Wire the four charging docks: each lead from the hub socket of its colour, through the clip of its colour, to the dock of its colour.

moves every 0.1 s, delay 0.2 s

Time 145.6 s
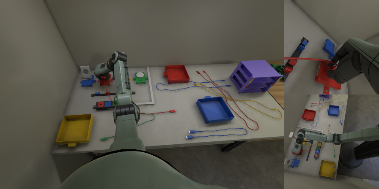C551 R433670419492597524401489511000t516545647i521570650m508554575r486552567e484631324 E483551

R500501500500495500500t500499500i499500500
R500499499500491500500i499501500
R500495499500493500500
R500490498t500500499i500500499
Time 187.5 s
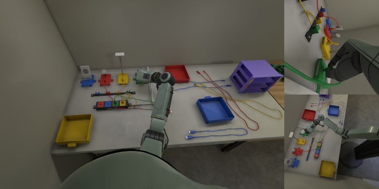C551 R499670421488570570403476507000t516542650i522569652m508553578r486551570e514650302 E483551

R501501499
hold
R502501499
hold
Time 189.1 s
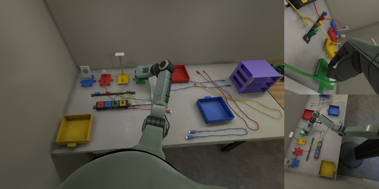C551 R499670423491586551401487505000t516543650i521570652m509553577r486551568e515640315 E483551

hold
Ri503481494
hold
R500503500499500500500
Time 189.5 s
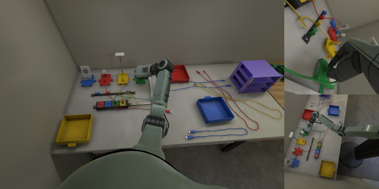C551 R498670423492586551401487506000t516543649i521570652m509554576r486552568e515640315 E483551

R500502501494500500500
R499502502490499501500
R499502503488498501500
R500502503488498501500
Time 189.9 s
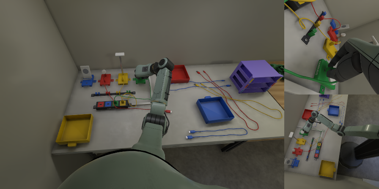C551 R498670423491589544401486507000t515543649i521570652m509554576r486552568e516636318 E483551

R500502503488498501500
R500502502488498501500
hold
R500503499497500500500
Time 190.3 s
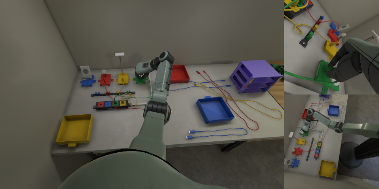C551 R498670424488596527401486506000t515544649i521570652m509554576r486552568e517624328 E483551

hold
hold
R499504500500506500500
R499504501500512500500t506522493i504475491
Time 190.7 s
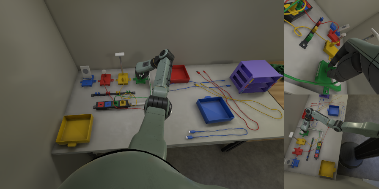C551 R498670424488596525401486506000t515544649i521570652m509554576r486552568e517622329 E483551

R499504499500511500500t507523492i505474490
R498504498500508500500
R499504497500507500500
R500504497500507500500
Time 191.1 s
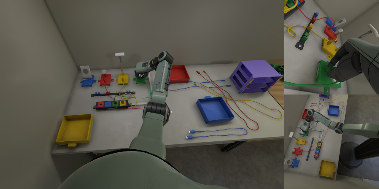C551 R498670424492596527403486521000t512547648i530566652m509554576r486552568e516630324 E483551

R501504498
R502504500
R502504501499497500500
R502504502500494500500
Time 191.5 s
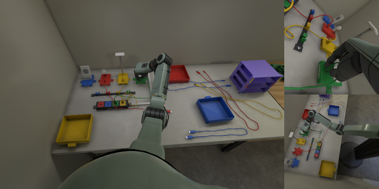C551 R498670423494596527405486527000t510552646i533565651m509554576r486552568e515633322 E483551

R501504502500494500500
R501504502500494500500
R500505501500498500500
R500505500500503500500
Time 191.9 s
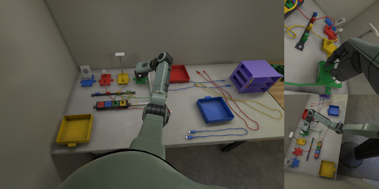C551 R498670424491596526403486519000t510552646i533565651m509554576r486552568e516629325 E483551

R500505499500505499500
R501505498500505499500
R502505499500499500500
R502506500500493500500
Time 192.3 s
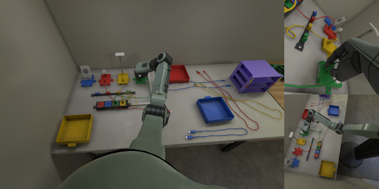C551 R498670423493596527404487524000t510552646i533564651m509554576r486552568e515632322 E483551

R502506501500497500500
R502506502499503500500
R501506501
hold
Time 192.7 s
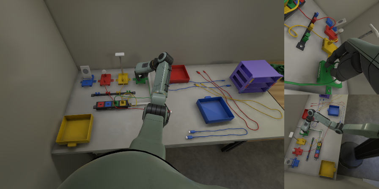C551 R498671423492596526403486521000t509553645i533564651m509554576r486552568e516630324 E483551

hold
R500503500500501500500
R500502500
R500501501
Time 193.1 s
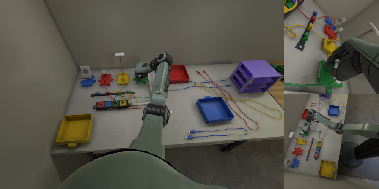C551 R498671423492596526404486522000t509553645i533564651m509554576r486552568e516631323 E483551

R500500501
R500500500
hold
Rt512508499i492487495r500500499
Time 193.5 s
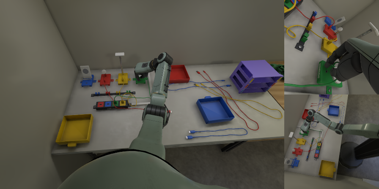C551 R498671423492596526404486523000t509553645i533564651m509554576r486552568e515631323 E483551

Rt511503501i491491497
hold
Rt513508499i498485495
Rt512513497i501483494
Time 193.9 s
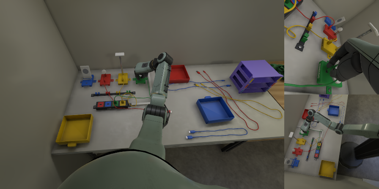C551 R498670423492596526404486523000t509546648i523569652m509554576r486552567e515631323 E483551

Rt511517496i502481494
Rt511519495i503480493
Rt511521494i503478492
Rt511523493i503476491
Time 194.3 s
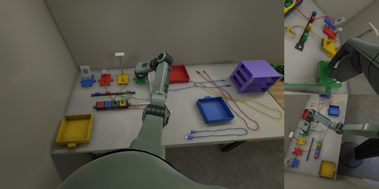C551 R498670423492596526404486523000t510544649i523568652m509554576r486552567e515631323 E483551

hold
Rt512524493i503477491
hold
hold
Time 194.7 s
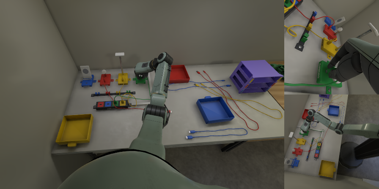C551 R498670423492596526404486523000t509544649i522567652m509554576r486552567e515631323 E483551

R500502500
R500503499
hold
R500503498
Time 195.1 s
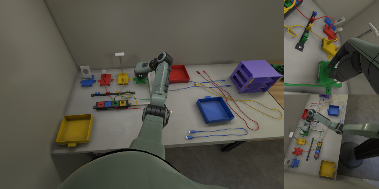C551 R498670423492596526404486523000t508544649i522567651m509554576r486552567e515631323 E483551

R500503498
R500504498
R500504499
hold
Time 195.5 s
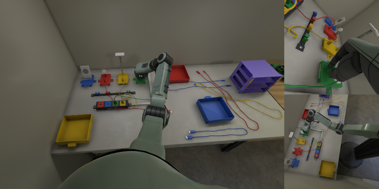C551 R498670422492596527404486523000t508545648i522567652m509554576r486552567e515632322 E483551

hold
R500504500500499500500t514522494i503478492
R500504500500498500500t515520495i503480493
R500503500499497500500t514518495i503482493
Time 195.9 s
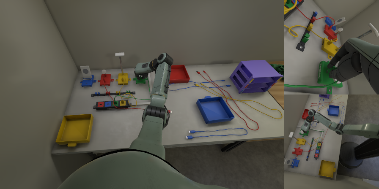C551 R498671423492596527403486522000t508545648i522567652m509554576r486552567e515632322 E483551

R500503500499496500500t514517496i503482494
R500503500500496500500i502483494
R500503500500495500500t513516496i502484494
R500503500499494500500t513515496
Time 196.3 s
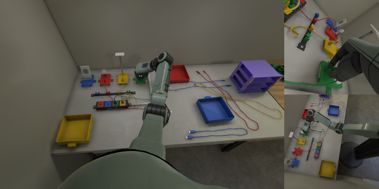C551 R498670423491596527402486517000t509545648i522568652m509554576r486552567e516629324 E483551

R500503501499493500500t511515497i502483495
R500503501i502484495
hold
Ri503484495
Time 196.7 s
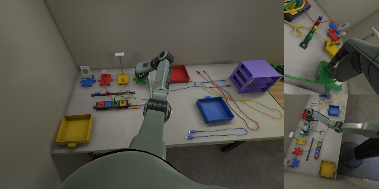C551 R498670423489596525401486509000t509543649i522568652m509554576r486552567e517625327 E483551

hold
hold
Rt511517496i501488496
R500503499500501500500t511516497i501489497
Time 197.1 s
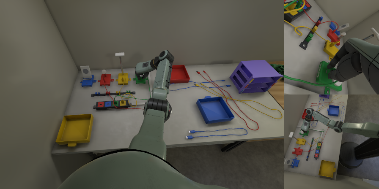C551 R498670423489596525401486509000t510541649i523565651m509554576r486552567e517625327 E483551

R500503500500502500500t510515497i501490497
R500503500500503500500m500499501r500500501
Rt510514497i501491497
R500503500499502500500m500499502r500499502
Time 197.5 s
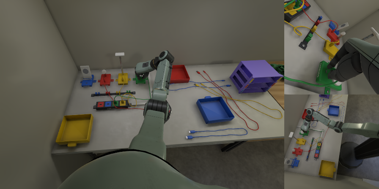C551 R498670423489596526402486512000t510541650i523565651m509554576r486552567e517627326 E483551

hold
Rt509514497m500500502r500499502
hold
hold
Ri500492498
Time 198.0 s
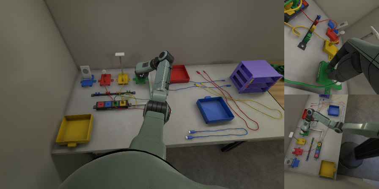C551 R498670423490596526402486513000t510540650i523565651m509553579r486551570e517627326 E483551

Rm500500501
Rr500500501
hold
R500503499
hold
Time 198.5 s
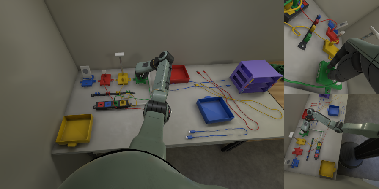C551 R498670423490596526402486513000t510540650i522566651m509553579r486551570e517627326 E483551

R499503498
hold
R498504498500501500500
R498504499500502500500t508513497
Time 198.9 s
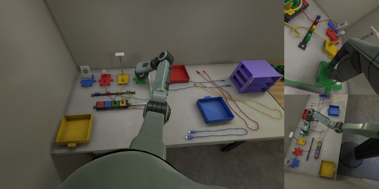C551 R498670422490596526402486514000t510541650i522566651m509553579r486551571e516628325 E483551

R498504499500503500500t509514497
R499503500500504500500
R499503500499504500500
R499503499499501500500
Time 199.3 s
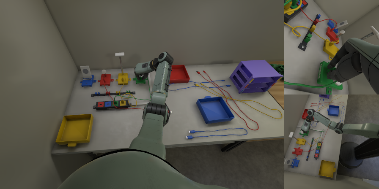C551 R498671422491596527402486517001t513540650i522566651m509553579r486551571e516630323 E483551

R500504499500498500500
R500504499500496500500
R500504499500496500500
R501504500499500500500
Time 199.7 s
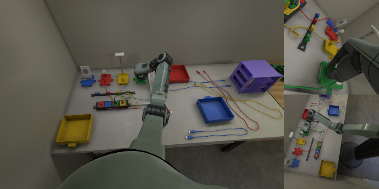C551 R498671422491596526402486517001t513540650i522566651m509553579r486551571e516630324 E483551

R501504500499504500500
R500504500500505500500
R500504501500504500500
R500505501499501500500
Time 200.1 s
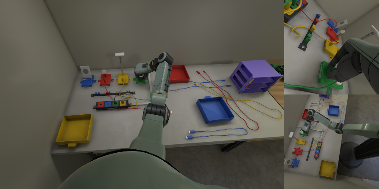C551 R498671422492596526403486519000t513540650i522566651m509553579r486551571e516631323 E483551

R499505500499498500500
hold
R500505500500499500500
hold
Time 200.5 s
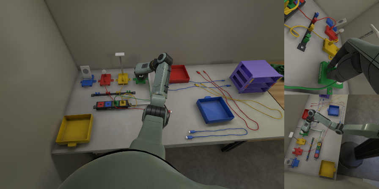C551 R498671422492596526403486519000t513540650i522566651m509553579r486551571e515631323 E483551

hold
Rt508520495i503485495m500500501r500499501
Rt508528492i504478492r500499500
R500506500t509532489i505473489m500500499r500500498
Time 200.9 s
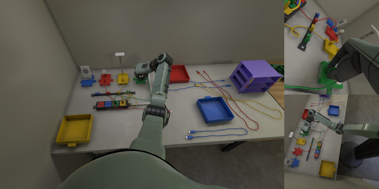C551 R498671422492596527403486519000t513540650i522566651m509553580r486551571e516631323 E483551

R500507500t509533489m500500497
R501508500499501500500i503474489r500501498
R501509501499502500500m500501497r500501498
R500510501499502500500
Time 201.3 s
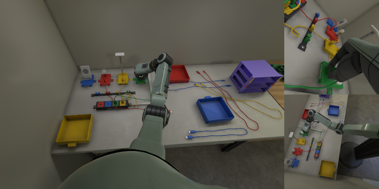C551 R498671422492596527403486519000t509542649i522565651m509553578r486550569e515631323 E483551

R500511500499502500500
R500513500
R500514500
R500515501
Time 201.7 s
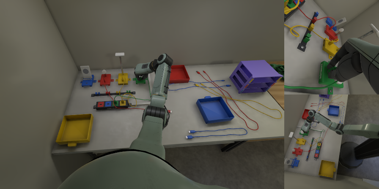C551 R498671422492596527403486522000t509543649i523565651m509554576r486551568e515632322 E483551

R500515501
hold
hold
hold
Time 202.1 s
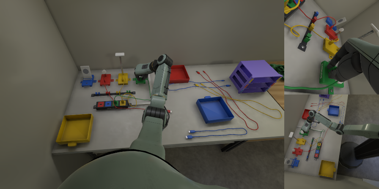C551 R498672423492596527404486522000t509543649i523565651m509554576r486551568e515633323 E483551

R500510501
R500507501
R499504502
R499501501
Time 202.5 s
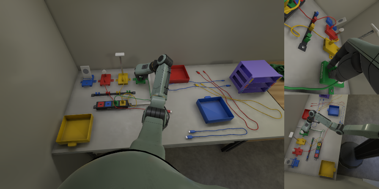C551 R498672422492596527404486522000t509543649i523565651m509554576r486551568e515633322 E483551

R499501500
hold
R500501500
hold
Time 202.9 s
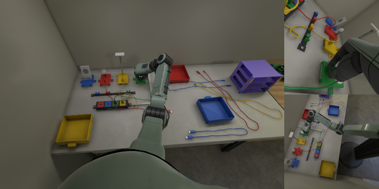C551 R498671422492596526403486522000t509543649i523565651m509554576r486551568e515632322 E483551

hold
R500501501t512521494i502483493m500499503r500499502
Rt511503498i499501498m500498509r500497507
R500501501t511491500i498516500m499500509r500499509
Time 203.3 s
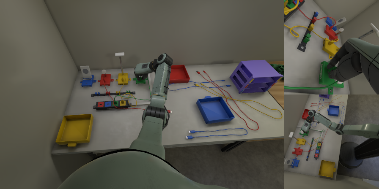C551 R498671422492596526403486522000t509543649i523565651m509554576r486551568e515632322 E483551

R500501502t510489500i496516499m499499510r500500508
Rt506488500i497511498m499500509r500499506
R501500500i498503499m500500508
Rt501496500i500499500
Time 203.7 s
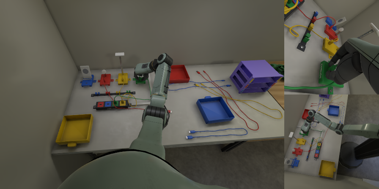C551 R498671422492596526403486522012t519535649i521580651m508553587r486550577e515632322 E483551

R500501500
Ri500498500
Rt499500500
Rt499501500m500500499
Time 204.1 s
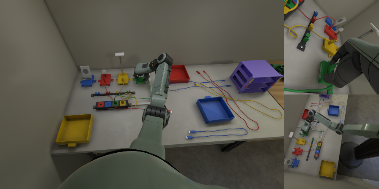C551 R498671422492596526403486522017t521530648i520580650m508553592r486548580e515632322 E483551

hold
Rt499501501m500499498
R500499501500497499500t499502501
R500496501500494498500
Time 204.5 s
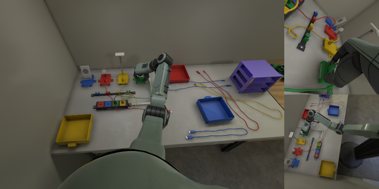C551 R498671422492596526403486522017t520531648i520580650m508553591r486548580e515632322 E483551

R500494502499491497500m500500499
R500492503499488496500t500501499
R500490503499487495500
R499490502499488495500
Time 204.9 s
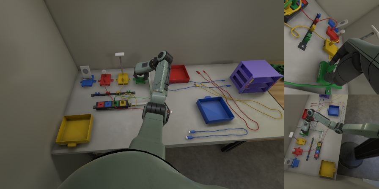C551 R498669423493597525401490511014t520533649i520579650m508552590r486548580e516625327 E483551

R499492502499490497500
R500495501499493498500
hold
R500499500500499499500
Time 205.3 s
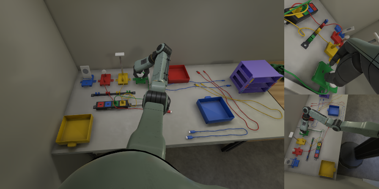C551 R498666424495597523400496494014t520533648i520579650m508553590r486548580e516615334 E483551

hold
hold
R501499501501505500500t500501500i500499500
R502498502502511500500t500499500
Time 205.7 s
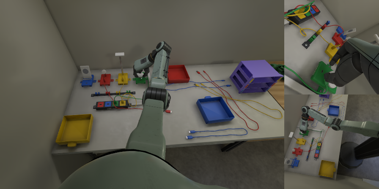C551 R498665424495597522400497493014t520533648i520579650m508553590r486548580e515614334 E483551

R504497503502516500500t500505499i501494499m500500499r500501499
R505496504503520500500t500500501i500499500r500501500
R504497504504522500500t499500500i500499500
R504498504504523499500t500508498i501492498m500500498r500500499
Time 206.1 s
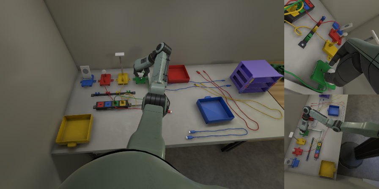C551 R500664425500597525401497512010t520535648i521576650m508552589r486548579e514625328 E483551

R504498505503522499500t500501500i500500501m500500501r500499500
R504499505503522499500t500504499i500497499m500500501
R504499505503522498500t501509498i501492498m500500498r500500497
R503500505503522497500t500498501i500502500m500500501r500500501
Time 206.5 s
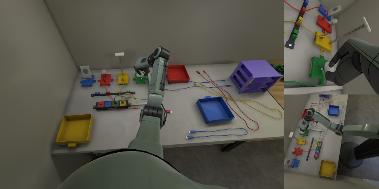C551 R502663427510595528411497545006t519538648i521573650m508552589r486548579e511635320 E483551

R503500506503522497500m500500501r500500501
R503501506503522497500
R504501506503523497500
R504502506502522497500
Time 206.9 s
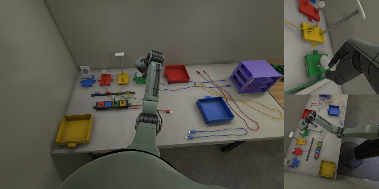C551 R504663430523594526431497573007t519538649i521574650m508552590r486548580e506640316 E483551

R504502506502522496500
R503503506502522496500
R503503505501518497500
R502502504500512497500
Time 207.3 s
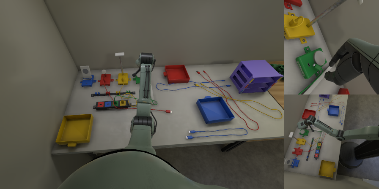C551 R507664432535592519460496592009t519536649i521575650m508553590r486548580e500641315 E483551

R501501502500506498500
hold
R500500500
hold
